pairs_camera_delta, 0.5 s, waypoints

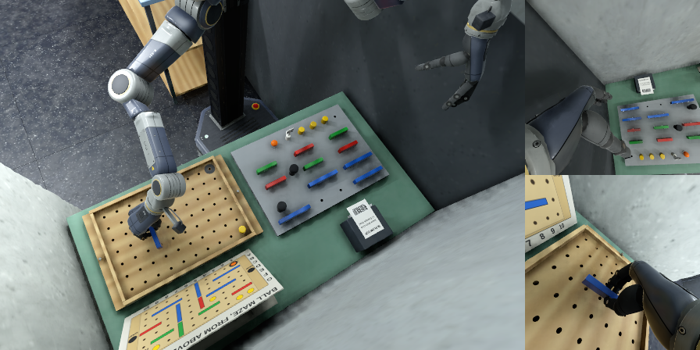R -345 171 946, -7 37 93, -84 47 -25, 9, tips 15 34 125, 24 58 125, 5 57 125, -10 43 56, -22 42 51. L 422 -217 746, -49 28 83, -64 -76 -13, 96, tips 15 12 123, 21 -106 124, 4 -106 125, -13 -107 122, -28 -104 102. Base. Camera 1035, 8 -38 -92

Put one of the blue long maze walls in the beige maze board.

R: position x=-2 y=+8 z=+20 rotation rx=+0.1 ry=+0.0 rz=-0.5 grip=-9 thumb thumb_x=-1 thumb_y=+19 thumb_z=-7 index index_x=-1 index_y=-8 index_z=-3 middle middle_x=+0 middle_y=-10 middle_z=-5 ring ring_x=+0 ring_y=-1 ring_z=+0 little little_x=+0 little_y=+0 little_z=+0 | L: position x=+0 y=+0 z=+0 rotation rx=-0.3 ry=+0.0 rz=-0.2 | base forward=+0 left=+0 turn_left=+0.0
